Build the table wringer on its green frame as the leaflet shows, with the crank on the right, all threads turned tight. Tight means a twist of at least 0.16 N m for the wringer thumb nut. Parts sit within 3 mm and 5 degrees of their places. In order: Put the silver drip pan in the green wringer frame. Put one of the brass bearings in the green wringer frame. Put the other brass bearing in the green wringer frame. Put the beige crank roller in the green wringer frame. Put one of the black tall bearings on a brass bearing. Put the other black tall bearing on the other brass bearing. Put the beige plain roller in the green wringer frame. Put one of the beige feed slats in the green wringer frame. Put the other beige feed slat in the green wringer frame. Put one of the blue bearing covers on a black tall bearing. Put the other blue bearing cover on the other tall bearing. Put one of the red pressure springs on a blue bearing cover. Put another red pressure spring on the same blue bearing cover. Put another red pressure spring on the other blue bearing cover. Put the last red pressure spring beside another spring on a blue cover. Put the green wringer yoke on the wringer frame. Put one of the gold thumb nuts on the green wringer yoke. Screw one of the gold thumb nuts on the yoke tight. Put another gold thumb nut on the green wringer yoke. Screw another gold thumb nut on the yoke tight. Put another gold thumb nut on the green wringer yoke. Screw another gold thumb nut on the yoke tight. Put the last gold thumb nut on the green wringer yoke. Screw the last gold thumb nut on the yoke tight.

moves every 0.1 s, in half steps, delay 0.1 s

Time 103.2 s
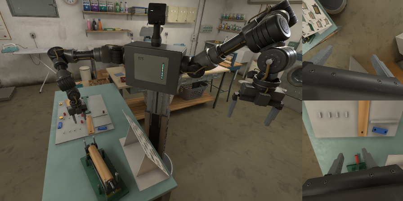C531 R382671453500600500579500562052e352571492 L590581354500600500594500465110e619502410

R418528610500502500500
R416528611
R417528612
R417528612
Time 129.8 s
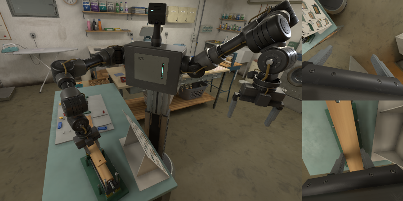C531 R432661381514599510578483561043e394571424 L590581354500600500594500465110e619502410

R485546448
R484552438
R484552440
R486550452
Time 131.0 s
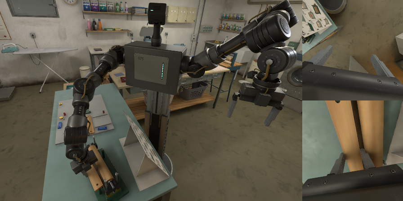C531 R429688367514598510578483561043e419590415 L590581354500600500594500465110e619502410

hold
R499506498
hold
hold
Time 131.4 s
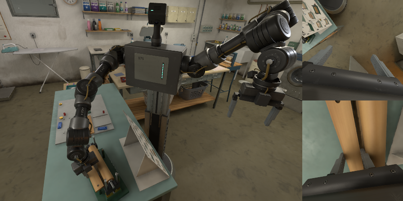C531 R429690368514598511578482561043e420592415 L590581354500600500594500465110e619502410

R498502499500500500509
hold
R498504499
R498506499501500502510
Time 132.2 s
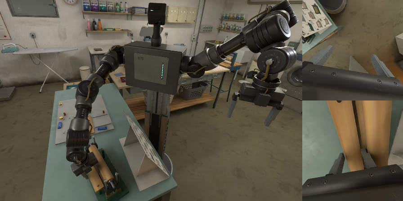C531 R429691367514598511577482561048e422593415 L590581354500600500594500465110e619502410

hold
hold
hold
R495478497
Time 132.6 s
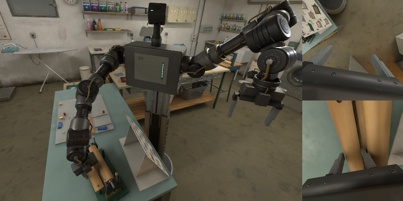C531 R429691367514598511578482561048e422593415 L590581354500600500594500465110e619502410

R492452494
R489428491
R493426496500500500506
R488436510
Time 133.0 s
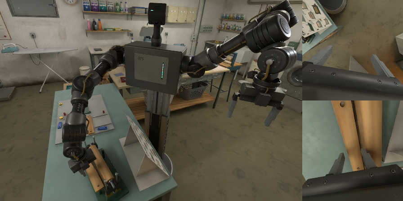C531 R428683366514598511578483561048e418587415 L590581354500600500594500465110e619502410

R486448529
R476458559501502502500
R467458585499504502500
R457458607497506503500e368464575
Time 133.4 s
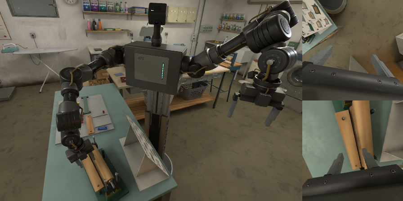C531 R424671373512599510578484560054e404578419 L590581354500600500594500465110e619502410

R453456614497506503500
R454454618499506502500
R456458613499506502500e411458585
R458472611e425460583
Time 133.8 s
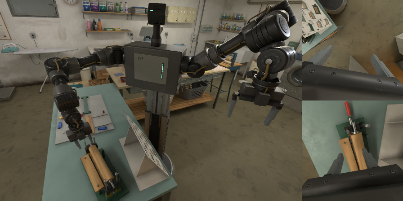C531 R415663395510599507581488557054e380571435 L589581355500600500594500465110e619502410

R459488608501504502500e435476584
R459510606501506502500e439500581
R458528604499506502500
R457540607499504502500
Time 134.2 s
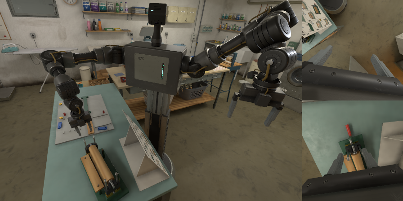C531 R407661416509600505583490554054e366567452 L590581354500600500594500465110e619502410

R455550614499504504500
R453552614499506504500
R453552616499506504500
R455552616499506502500
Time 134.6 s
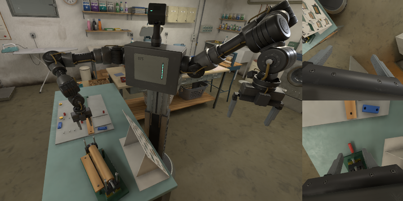C531 R398671438506600504585493551054e357572470 L590581354500600500594500465110e619502410

R456552618499504502500
R453550616497506503500
R452552619497506505500
R451552617497506505500
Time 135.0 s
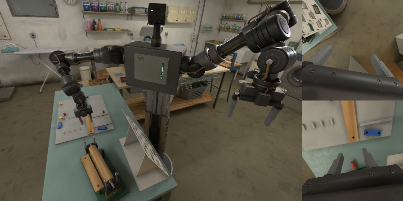C531 R389681461504600502587495548054e352578494 L590581354500600500594500465110e619502410

R455550616497504505500
R456548611497506505500
R458546604
R466536583499504502500
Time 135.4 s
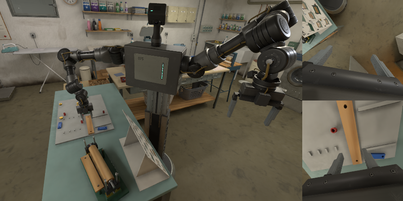C531 R381691483501600501589499545054e353578517 L590581354500600500594500465110e619502410

R475524557499502502500
R486512529
hold
hold
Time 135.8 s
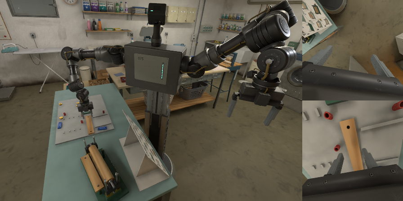C531 R376696493500600500590500544054e354577526 L590581355500600500594500465110e619502410

hold
hold
R504516499
R505534496
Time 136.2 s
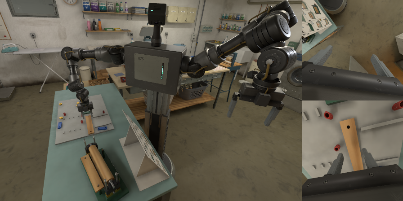C531 R376696493500600500590500544054e354577526 L590581354500600500594500465110e619502410

R505552496500502500500
R503554495
R502548499
R502532501
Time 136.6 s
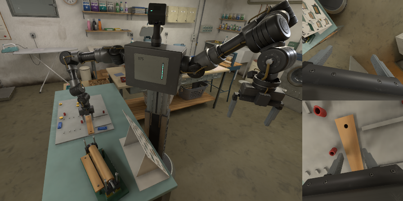C531 R377706492500600500590500543054e354582520 L590581354500600500594500465110e619502410

R501516502
hold
R500500500
R502500499500500500476
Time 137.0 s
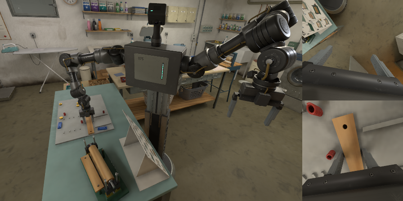C531 R377709493500600500590500543054e354585517 L590581355500600500594500465110e619502410

hold
R500500500
hold
hold
hold
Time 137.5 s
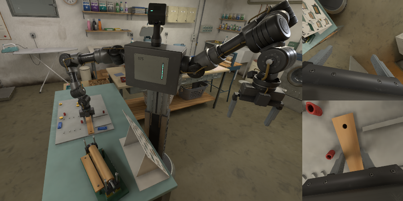C531 R377709492500600500590500543043e354585517 L590581354500600500594500465110e619502410

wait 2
R501474498
R505448494
R516432483500498500500
R533434469
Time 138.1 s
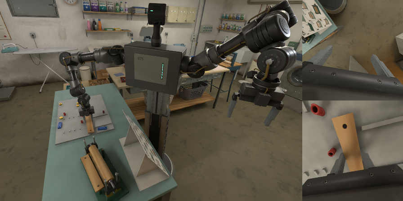C531 R377704492500600500590500543043e354582520 L589581354500600500594500465110e619502410

R552446445499496502500
R570458425497494505500
R584468410497492505500
R589472405497492505500
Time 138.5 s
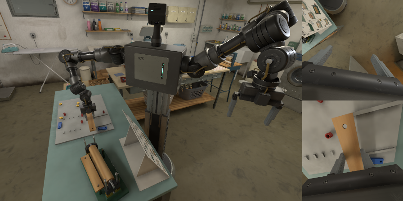C531 R387693483498600499589502546043e353581516 L590581355500600500594500465110e619502410

R589472405497494505500
R591472406497494505500
R591470406497492505500e549522308
R592470402497492505500e572508299
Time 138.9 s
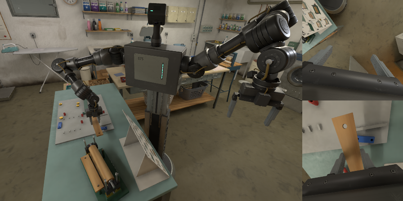C531 R404687464495600497587506550043e355589486 L590581354500600500594500465110e619502410

R590470404497494505500e592490306
R590472404497494505500e607470318
R590470404497494505500e621446331
R591470406497492505500e622444357
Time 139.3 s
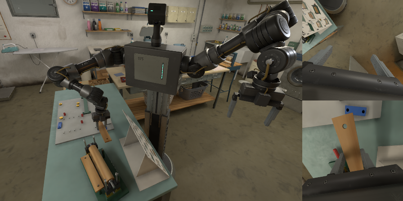C531 R421682445492599494584510554043e371588449 L590581354500600500594500465110e619502410

R592470408497492505500e619454387
R592470408497492505500e619454408
R588470409497494503500e613444425
R581472413497494503500e600452443
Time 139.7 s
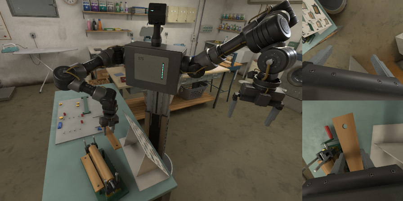C531 R437677429489599492581514558043e395578424 L590581354500600500594500465110e619502410

R564478433497494503500e575470463
R545486455
R520492477
R506496492
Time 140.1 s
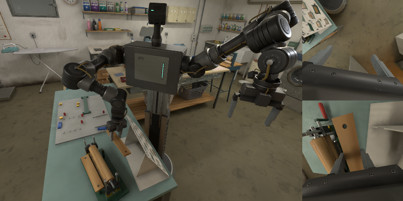C531 R452672413486599490578517560043e411571415 L590581354500600500594500465110e619502410

hold
hold
hold
R488504474
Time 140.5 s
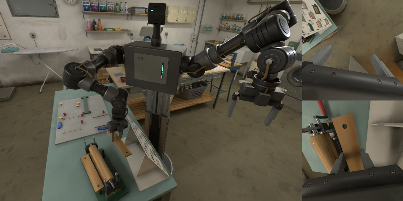C531 R453671411486599490578517561043e412571415 L590581354500600500594500465110e619502410

R476508449
R464512427
R463516423
R466524435
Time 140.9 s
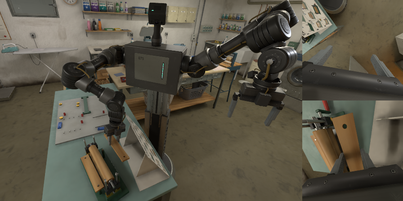C531 R450673403486599490578517561043e409571416 L590581354500600500594500465110e619502410

R477532457e497520503
R485548477e499528502
R488560489e503542503
R492556494e505540503
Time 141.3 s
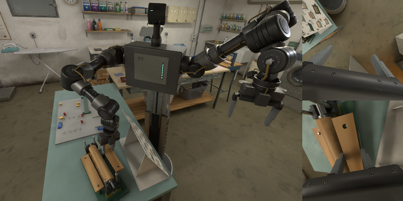C531 R444679393486599490578517561043e407575417 L590581354500600500594500465110e619502410

R493542496
R495530497
R498524499
R500514500
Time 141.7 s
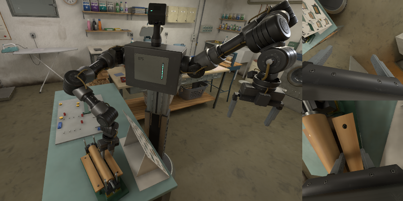C531 R443688392486599490578517561043e408582417 L590581354500600500594500465110e619502410

hold
hold
hold
R500502500500500500509
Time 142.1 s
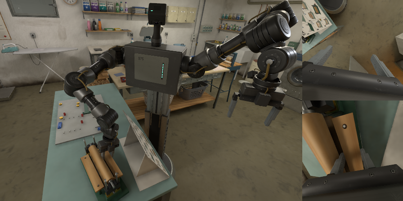C531 R443690392486598489578517560043e408583418 L590581354500600500594500465110e619502410

hold
R500504500
R501506502500500500510
R501506502500500500504
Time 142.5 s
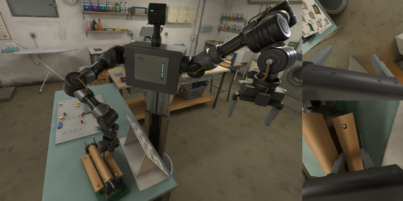C531 R443690392486598489578518560044e408584418 L590581354500600500594500465110e619502410

hold
R498502499
hold
hold
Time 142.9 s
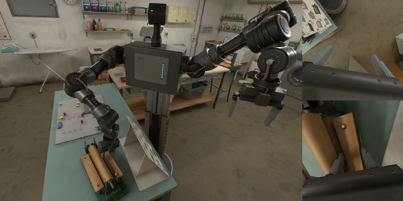C531 R443691392486598489578518560047e409584417 L590581354500600500594500465110e619502410

hold
hold
hold
hold
R503476503
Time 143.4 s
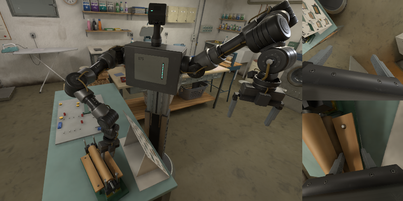C531 R443691392486598489578518560048e409584417 L590581354500600500594500465110e619502410

R506448507
R509424508
R505418511500502500534e491436497
R490426515502506499500e482440503
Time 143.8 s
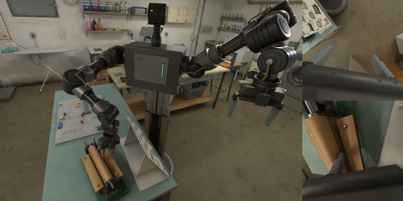C531 R444683393486598489578518560048e407579417 L590581354500600500594500465110e619502410

R469440524501514498500e461452516
R439446541501526498500e436458531
R417446556503536497500e415456550
R396446571503542497500e400452565
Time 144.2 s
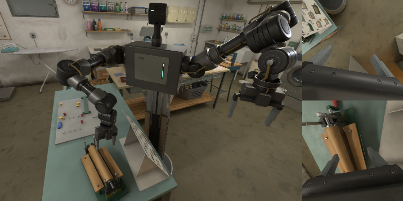C531 R439670398486599490583517553082e400568420 L590582354500600500594500465110e619502410

R389454577503546495500
R390468581503548495500
R392480578503548495500
R396502573501544498500
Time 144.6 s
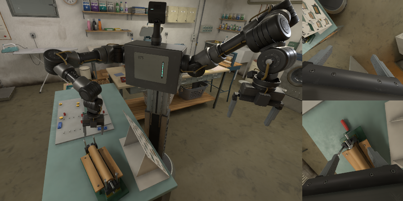C531 R418661412487599496596513526082e380561435 L590581354500600500594500465110e619502410

R400524570499542498500
R398542570499544496500e431526606
R394550573499546496500
R394552573499546496500e440544628
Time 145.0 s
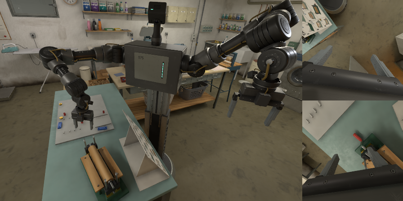C531 R398664427489599499599511496082e363563456 L590581354500600500594500465110e619502410

R393552576497546497500
R389552577497548497500
R391552574497546497500
R393552574497546497500
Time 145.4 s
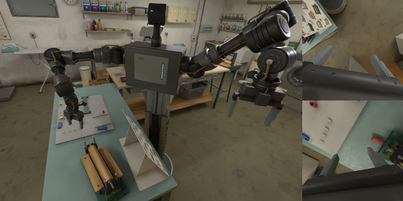C531 R377674441492600501593508465082e354571482 L590581354500600500594500465110e619502410

R393552574497546497500
R391550574497548497500e496514578
R391550574497546497500e500516563
R391550574497546497500e502518549
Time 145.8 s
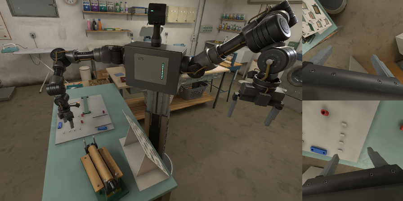C531 R356685456496600502578505437082e351575501 L590581354500600500594500465110e619502410

R393552574497546497500
R394550571497546497500
R403546566497542497500
R420536553498534499500
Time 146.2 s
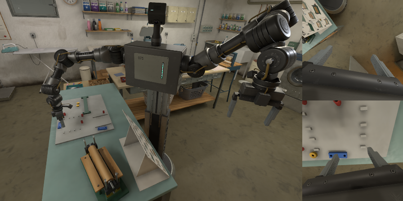C531 R335695471499600501554501416082e352579508 L590581355500600500594500465110e619502410

R446524537500524500500
R474512518500512500500
hold
R499500498
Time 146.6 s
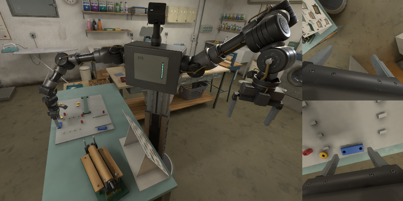C531 R323701479500600500538500408082e353583507 L589581354500600500594500465110e619502410

hold
R500500500
R501510502
R501528502
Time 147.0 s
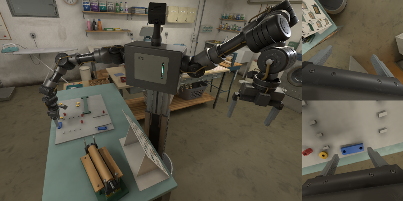C531 R323701479500600500538500408082e353584507 L590581354500600500594500465110e619502410

R502540499
R501540498
R501528498
R501514502
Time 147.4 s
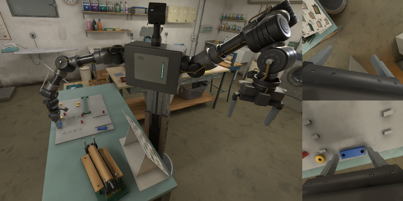C531 R323707479500600500538500408082e354588504 L590581354500600500594500465110e619502410

hold
hold
R500498500500500500476
hold
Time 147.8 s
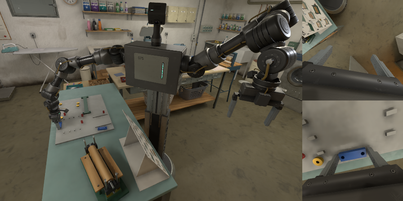C531 R323709479500600500538500408082e354590503 L590581354500600500594500465110e619502410

hold
hold
hold
hold
R503474497
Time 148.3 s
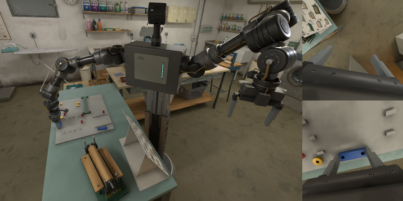C531 R323709479500600500538500408071e354590503 L590581354500600500594500465110e619502410

R512450490500498500500
R530438474500484500500
R553442459500468500500e492452515
R575444438500454500500
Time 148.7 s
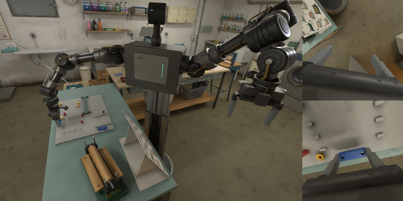C531 R326700476500600500544500410071e353584507 L590581355500600500594500465110e619502410

R590448425500446500500
R601450418501442498500
R603452417501440498500
R601452418500442500500
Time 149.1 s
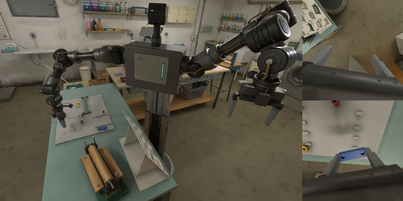C531 R344690461500600500574500432071e352577506 L590581354500600500594500465110e619502410

R602452415500442500500e501484439
R600452416500442500500e504480422
R602450415501440498500
R601452418502440499500
